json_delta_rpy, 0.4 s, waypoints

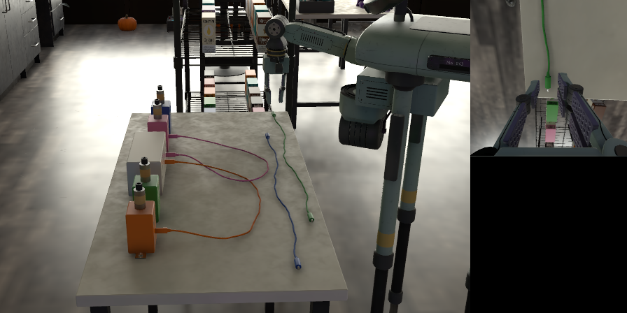R 630 -337 76, 1 -2 -100, 86 51 0, 30. Base. Camera -204 1655 793, 41 -82 -40, -90 -44 0

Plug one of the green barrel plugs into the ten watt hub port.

{"arm": {"position": {"x": -1.4, "y": -4.8, "z": 0.0}, "rotation": {"roll": -0.6, "pitch": -0.1, "yaw": -1.2}}}
